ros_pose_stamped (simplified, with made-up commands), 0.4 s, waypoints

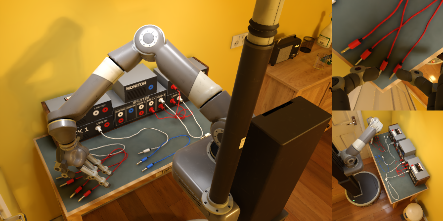R 398 422 67, -5 -5 -100, -67 -74 7, 31, tips 0 -28 158, 30 116 165, 0 26 160, -30 124 157. Camera -363 570 996, 63 -45 -63, -55 -83 4
pose: {position: {x: 0.3984, y: 0.4219, z: 0.0668}, orientation: {x: 0.932, y: -0.362, z: -0.015, w: 0.031}}
gripper: {position: 0.0310}
thumb: {thumb_x: 0.0000, thumb_y: -0.0283, thumb_z: 0.1577}
index: {index_x: 0.0303, index_y: 0.1157, index_z: 0.1647}
middle: {middle_x: 0.0000, middle_y: 0.0260, middle_z: 0.1605}
ring: {ring_x: -0.0303, ring_y: 0.1243, ring_z: 0.1567}

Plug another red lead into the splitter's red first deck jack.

pose: {position: {x: 0.3911, y: 0.4285, z: 0.0662}, orientation: {x: 0.946, y: -0.321, z: -0.009, w: 0.031}}
gripper: {position: 0.0315}
thumb: {thumb_x: 0.0000, thumb_y: -0.0286, thumb_z: 0.1585}
index: {index_x: 0.0303, index_y: 0.1229, index_z: 0.1590}
middle: {middle_x: 0.0000, middle_y: 0.0261, middle_z: 0.1604}
ring: {ring_x: -0.0303, ring_y: 0.1244, ring_z: 0.1566}
